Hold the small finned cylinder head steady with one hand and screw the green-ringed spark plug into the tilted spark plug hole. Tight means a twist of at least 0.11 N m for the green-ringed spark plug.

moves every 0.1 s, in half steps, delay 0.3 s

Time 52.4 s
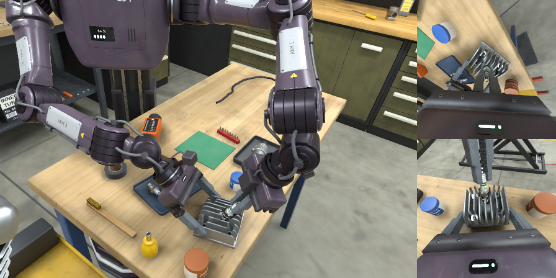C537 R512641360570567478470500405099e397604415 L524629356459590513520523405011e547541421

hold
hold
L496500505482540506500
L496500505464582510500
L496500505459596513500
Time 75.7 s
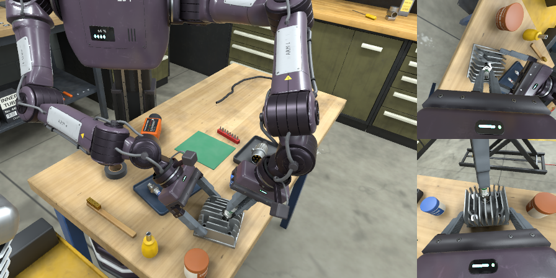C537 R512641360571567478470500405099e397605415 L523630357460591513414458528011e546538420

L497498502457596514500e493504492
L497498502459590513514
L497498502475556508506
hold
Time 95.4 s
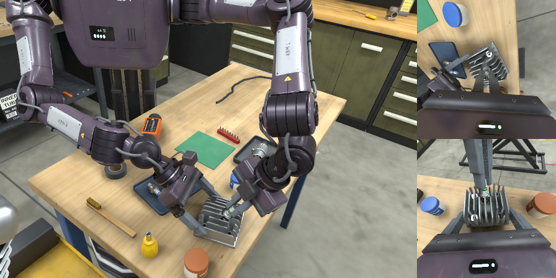C537 R512641360571567478470500405099e397605415 L523631357460591513536528411011e547538420

L498498501457596514500e492506491
L498500501457596514500e495510491
L497500502457596514500
L497500502456596512500e494504494
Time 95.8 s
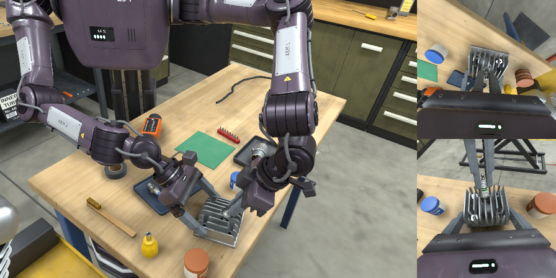C537 R512641360571567478470500405099e397605415 L523631357459590513472502404011e546538420

L497500502457596514500
L498500501457596514500e500506496
L497498502456596512500
L497498502457596514500e497504495
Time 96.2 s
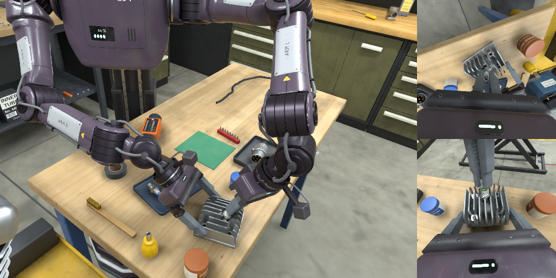C537 R512641360570567478470500405099e397604415 L523631357460591513414468460011e546538420

L497498502457596514500e496512493
L497498502457596514500
L497498502457596514500e497502495
L498498504457596514500
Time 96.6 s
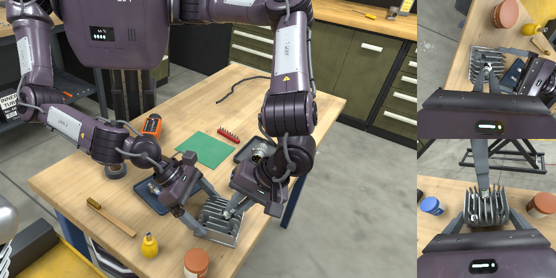C537 R512641360570567478470500405099e397605415 L523631357460591513414458528011e546538420

L498498504460590515514
L498498504475556508506e494500494
hold
hold
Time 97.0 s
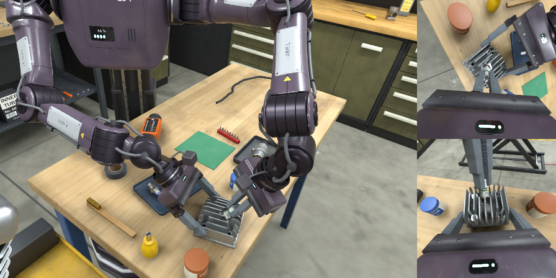C537 R512641360570567478470500405099e397605415 L523631357460591513470474592011e546537420

L497498502500500500500
hold
L498498504
hold
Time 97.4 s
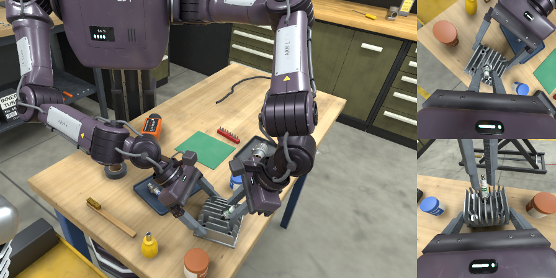C537 R512641360570567478470500405099e397605415 L523631357460591513487481597021e547538420

hold
hold
L497498502518458494500
L497498502535418489500
L499500503543406486500
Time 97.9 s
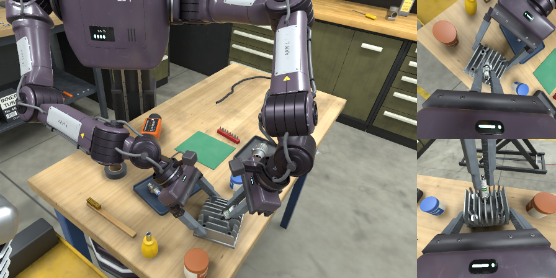C537 R512641360570567478470500405099e397605415 L523631357460591513487481597017e547538420

L499498503543404486500
L498498504543404486500
L498498504543404486500e495510491
L498498504543404486500e495502491
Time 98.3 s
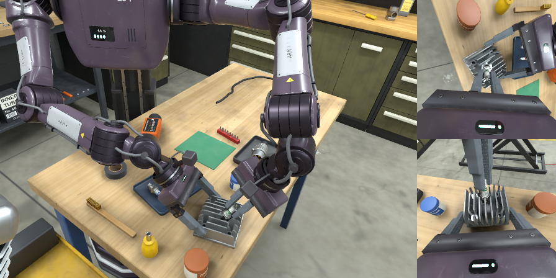C537 R512641360570567478470500405099e397605415 L523631357460591513429460559017e547542420

L497496502541404487500e497500495
L497498502543404486500e495500491
L498498504543404486500e493500492
L497498502543404486500e490502492
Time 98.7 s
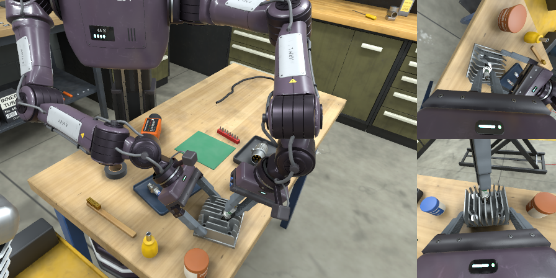C537 R512641360570567478470500405099e397604415 L523631357459590513409462483017e548543421

L498498504543404486500e493502492
L498498504543404486500e496502493
L498498504543404486500e493502492
L498498504543404486500e493504492
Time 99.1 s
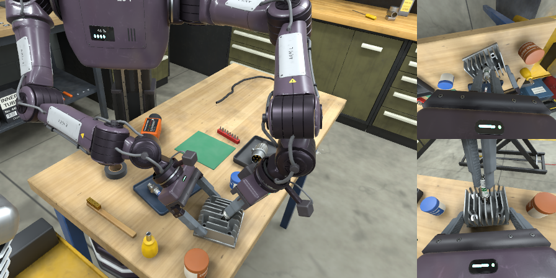C537 R512641360570567478470500405099e397605415 L523631357459590513445487418017e547543420

L497496502543404486500e490500492
L498498504543404486500
L498498504543404486500e493506492
L499500503543404486500e492498491
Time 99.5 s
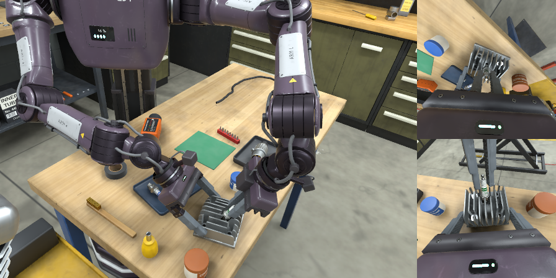C537 R512641360571567478470500405099e397605415 L523631357459591513505516401017e548543420

L497498502543404486500
L497498502543404486500e492502491
L498498504543404486500e493494492
L498496504543404486500
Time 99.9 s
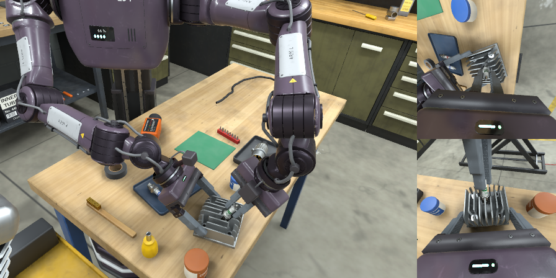C537 R512641360570567478470500405099e397605415 L523631357460591513570539440017e548543420

L498498504541404487500e492504495
L498498504543404486500
L498496504540412488500e493500492
L498498504524444493500
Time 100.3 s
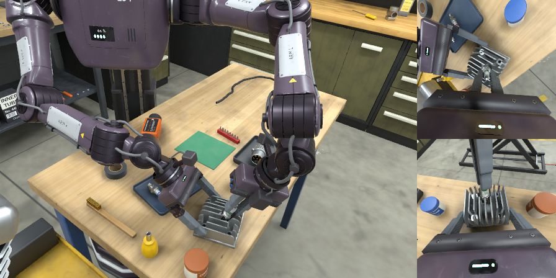C537 R512641360571567478470500405099e397605415 L523631357460591513590536525017e548543420

L498498504508480498500
hold
L498498504500500500483
hold
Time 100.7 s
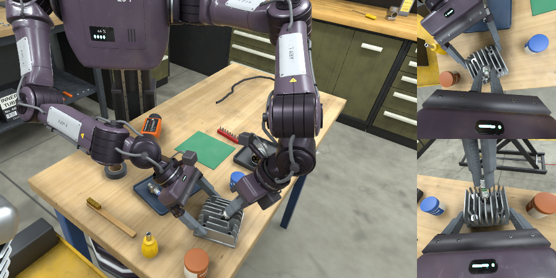C537 R512641360570567478470500405099e397605415 L523631357459591513571523566017e548543421

hold
hold
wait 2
L497498502497508499500
L497498502481540504500
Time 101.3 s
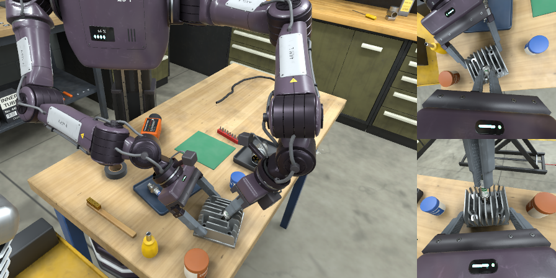C537 R512641360571567478470500405099e397605415 L523631357459590513571523566011e548543421

L497498502465576511500
L498498504459594513500e488480491
L498498504456596512500
L498498504457596514500
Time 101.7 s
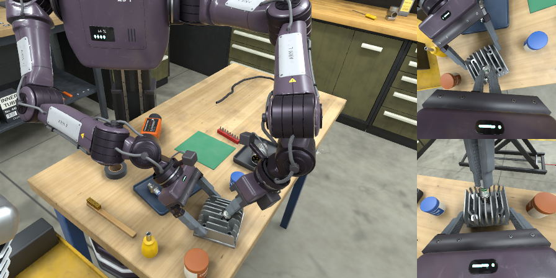C537 R512641360571567478470500405099e397605415 L523631357460591513583530547011e547542420

L498498504457596514500e490502492
L498498504459596513500
L498498504457596514500e493506492
L498498504456596512500
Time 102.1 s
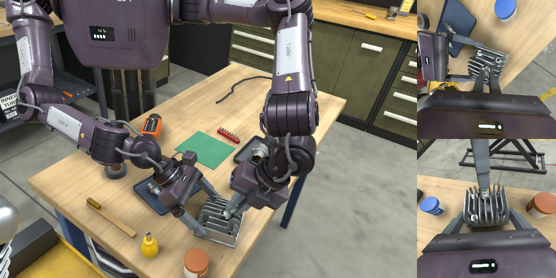C537 R512641360571567478470500405099e397605415 L523631357459591513585542470011e547539421

L498498504456596512500e494506494
L498498504457596514500
L499498503457596514500e493502492
L497498502457596514500e492506491
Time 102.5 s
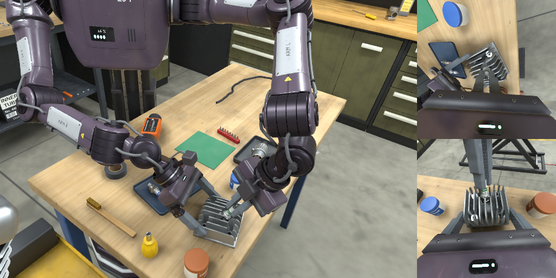C537 R512641360571567478470500405099e397605415 L523631357460591513536528411011e547539421

L497498502457596514500e496506493
L497498502456596512500
L498498504457596514500e497502495
L498498501457596514500e499510494
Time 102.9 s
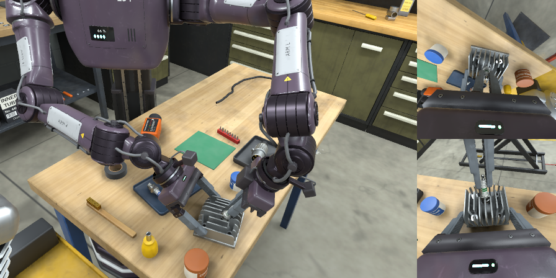C537 R512641360571567478470500405099e397605415 L523631357460591513464497407011e547539420

L497498502457596514500
L497498502457596514500e493502492
L497498502457596514500e496508493
L498498504457596514500e497506495
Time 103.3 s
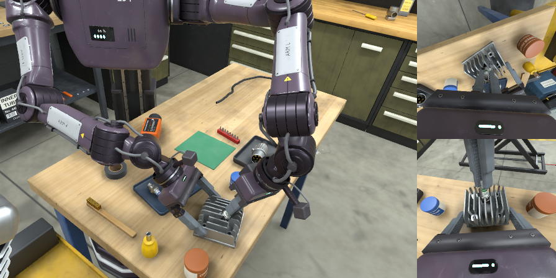C537 R512641360571567478470500405099e397605415 L523631357460591513414468460011e546538420

L498498504457596514500e497504495
L498498504457596514500
L497498502457596514500e493502492
L497498502457596514500e492512491
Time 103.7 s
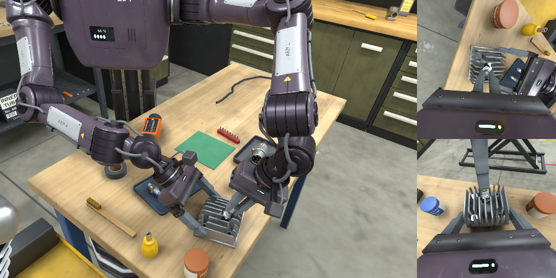C537 R512641360571567478470500405099e397605415 L523631357460591513417458538011e547539420

L497498502460590515515
L498498504475556508506
hold
hold
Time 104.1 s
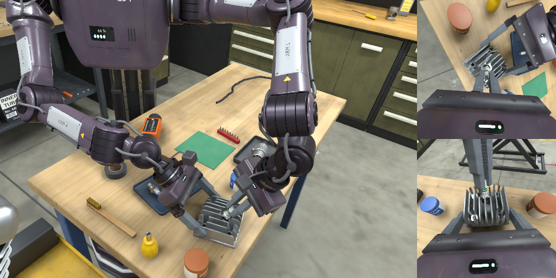C537 R512641360570567478470500405099e397605415 L523631357460591513470474592011e547538420

hold
L498498504500500500500
hold
hold
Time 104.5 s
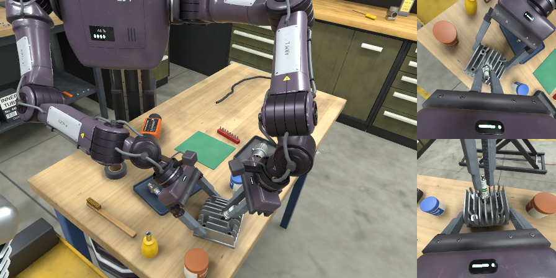C537 R512641360571567478470500405099e397605415 L522631357460591513487481597017e547538421

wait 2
L498498501518460494500
L498498501535418489500
L498498504543404486500
L498498504543404486500
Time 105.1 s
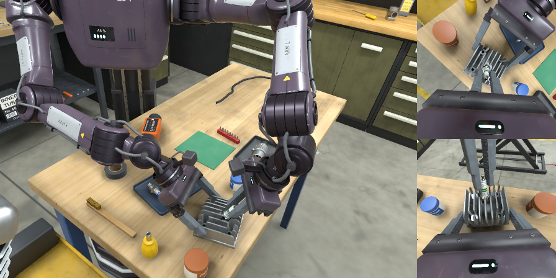C537 R512641360570567478470500405099e397605415 L522631357460591513475476594017e547539420

L497498502543404486500
L498498504543404486500e495512491
L498498504541404487500e492498495
L498498504541404487500
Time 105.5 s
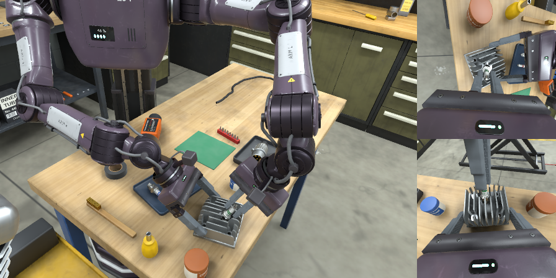C537 R512641360571567478470500405099e397605415 L523631357460591513419458541017e547543420

L498498504543404486500e493504492
L498500504543404486500e489498493
L497496502543404486500
L497496502543404486500e489502490
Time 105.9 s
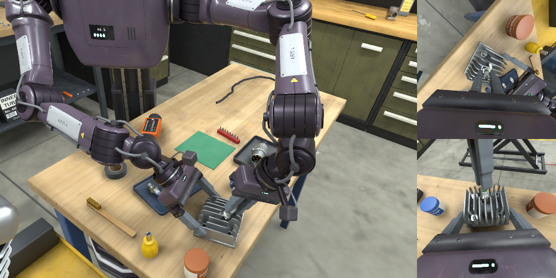C537 R512641360570567478470500405099e397604415 L523631357459591513413466463017e548544421

L498498504543404486500e492498491
L498498504543404486500e495502491
L498500504543404486500e493500492
L497498502543404486500e490496492
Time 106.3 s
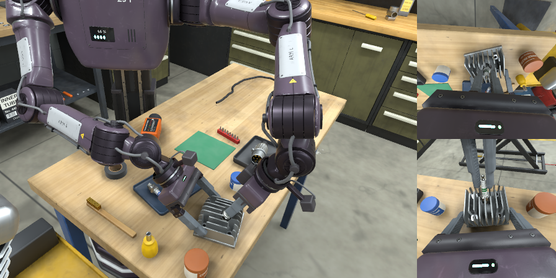C537 R512641360571567478470500405099e397605415 L523631357460591513461495408017e547543420

L497496502543406486500
L498498504543406486500e494506490
L498498504543404486500e493496492
L498496504541404487500
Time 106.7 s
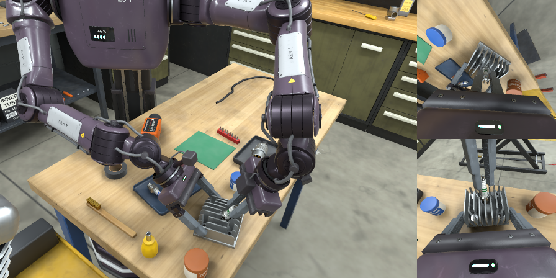C537 R512641360570567478470500405099e397605415 L523631357460591513532527409017e547543420

L498498504543404486500e493504492
L499500503543404486500e490496492
L497496502543404486500
L496498505543404486500e496506493
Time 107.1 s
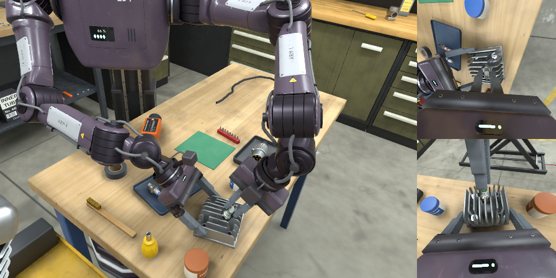C537 R512641360571567478470500405099e397605415 L523631357459590513584543466017e547543420

L498498504543404486500e493498492
L499496503538410486500
L498498504525444492500
L498500504508480498500
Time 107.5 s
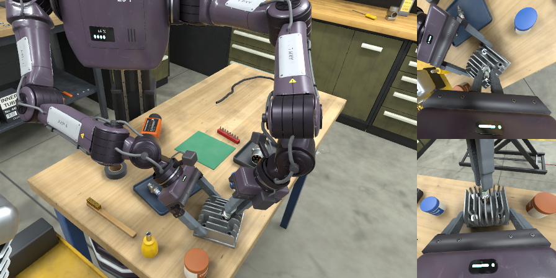C537 R512641360571567478470500405099e397605415 L523631357460591513585532543017e547543420

hold
L498498504500500500483
hold
hold
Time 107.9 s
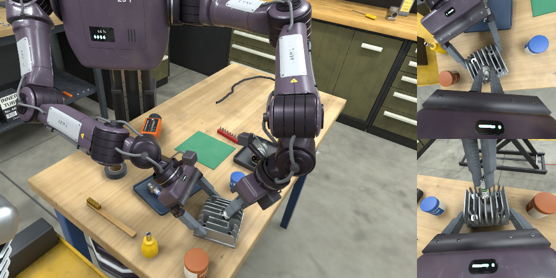C537 R512641360571567478470500405099e397605415 L523631357460591512571523566017e548544421

hold
hold
hold
L498498504497508502500
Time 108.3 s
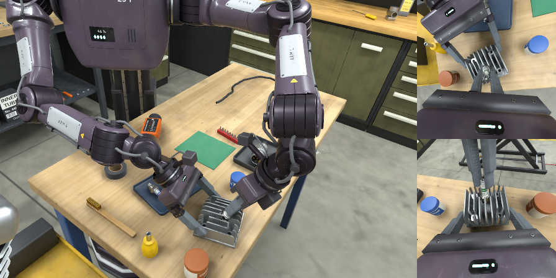C537 R512641360570567478470500405099e397605415 L523631357460591513571522566011e548544420

L497498502482542506500e491488489
L497498502467576510500
L498498504459592513500
L498498504456596512500
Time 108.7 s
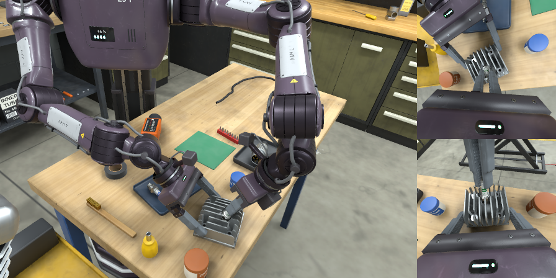C537 R512641360571567478470500405099e397605415 L523631357459591513579528555011e547543420

L498498504457596514500
L498498504457596514500e490494492
L498498504456596512500
L498498504457596514500e493502492
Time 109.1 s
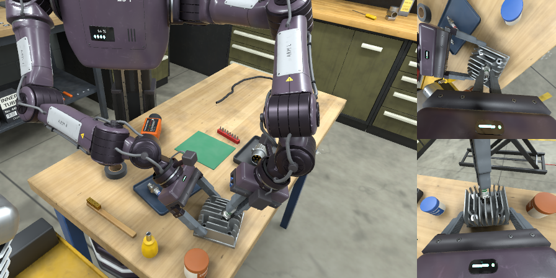C537 R512641360571567478470500405099e397605415 L523631357459591513590542489011e547540420

L498498504457596514500e493510492
L498498504457596514500e493508492
L499498503457596514500
L499498503457594514500e490502492
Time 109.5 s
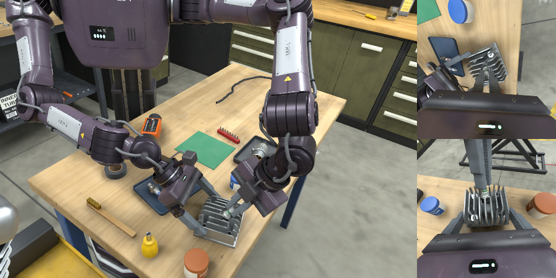C537 R512641360571567478470500405099e397604415 L523631357459590513552534422011e547538420

L499498503456596512500e497510495
L498498501456596512500
L498498501457596514500e496502493
L497498502457596514500
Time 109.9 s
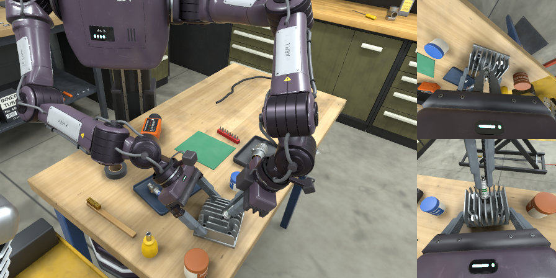C537 R512641360571567478470500405099e397605415 L523631357460591513473502404011e547539420

L497498502457596514500e493504492
L497498502457596514500
L498498504457596514500e497504495
L497498502457596514500e496508493
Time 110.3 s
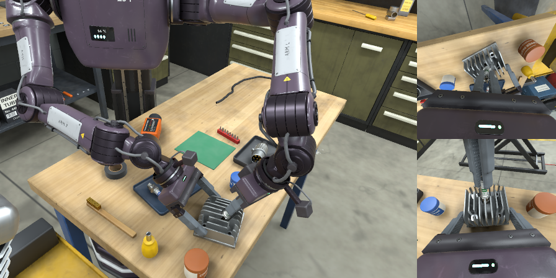C537 R512641360571567478470500405099e397605415 L523631357460591513418471451011e546538420

L497498502457596514500e493506492
L497498502457596514500e493504492
L497498502457596514500
L497498502457596514500e493506492
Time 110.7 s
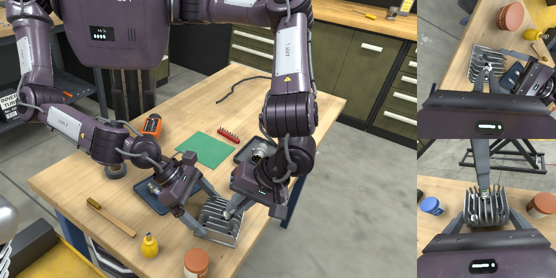C537 R512641360571567478470500405099e397605415 L523631357460591513411458518011e547539420

L497498502457596514500
L498498504460590515515e494502494
L498498504475556508506
hold
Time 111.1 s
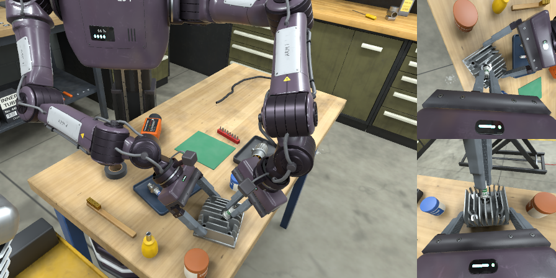C537 R512641360570567478470500405099e397605415 L523631357460591513462471588011e547538420

L498498504498502501500
hold
hold
hold
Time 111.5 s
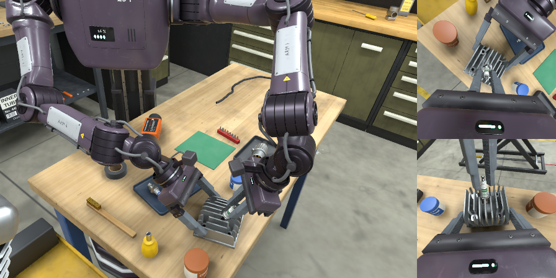C537 R512641360571567478470500405099e397605415 L523631357460591513486481597026e547538421

hold
L498498504518460494500
L498498504537420487500
L498498501543406486500
L497498502543404486500
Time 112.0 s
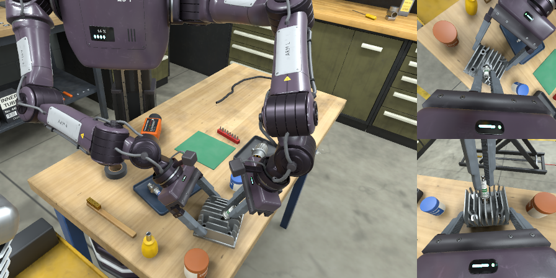C537 R512641360571567478470500405099e397605415 L522631357460591513482479596017e547539421

L498498504541404487500
L498498504541404487500e492508495
L498498504543404486500e488498491
L497496502543404486500e488498491
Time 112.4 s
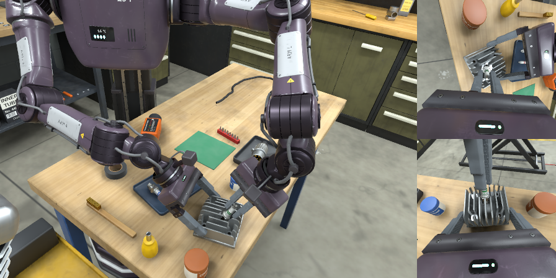C537 R512641360571567478470500405099e397605415 L522631357460591513430460559017e547542420

L497498502543404486500e495504491
L498498504543404486500e493502492
L498498504543404486500e493500492
L497496502542404484500e496502493
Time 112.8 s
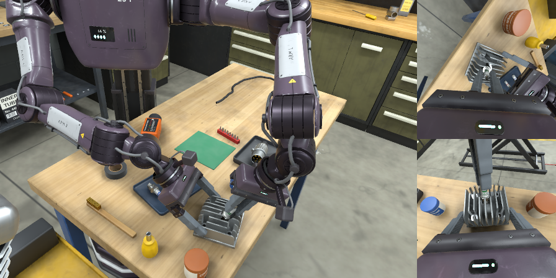C537 R512641360570567478470500405099e397605415 L523631357459590513411464473017e547543420

L498498504543404486500e496502493
L498498504543404486500e490500492
L498498501543404486500e489502490
L497498502543404486500e492504491
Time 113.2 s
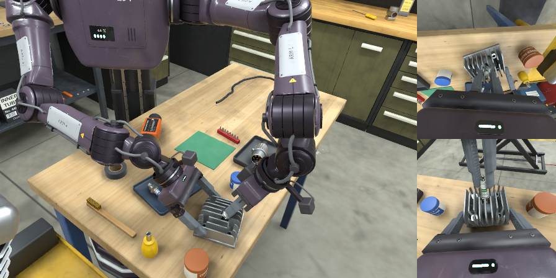C537 R512641360571567478470500405099e397604415 L523631357460591513452491412017e548543421

L498498504543404486500e493500492
L499498505543404486500
L498498504541406487500e494502494
L498498504543404486500e493496492
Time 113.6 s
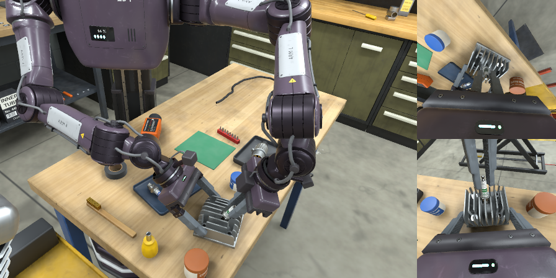C537 R512641360571567478470500405099e397605415 L523631357460591513523524406017e547543420

L497496502543404486500
L498498504543404486500e495506491
L498500504543404486500e495500491
L498498504541404487500e492500495
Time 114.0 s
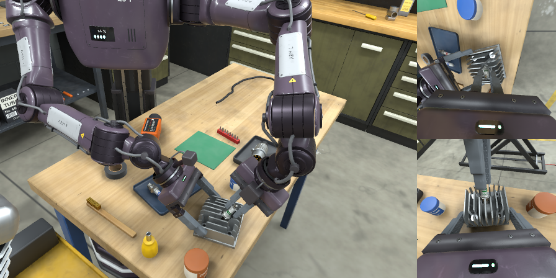C537 R512641360571567478470500405099e397605415 L523631357460591513580542457017e547543420

L498498504541404487500e492502495
L498496501540412488500
L497498502525444492500
hold
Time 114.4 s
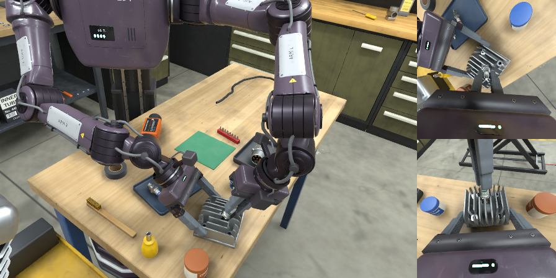C537 R512641360571567478470500405099e397605415 L523631357460591513590536525017e548543421

hold
L498498504500500500483
hold
L498498504
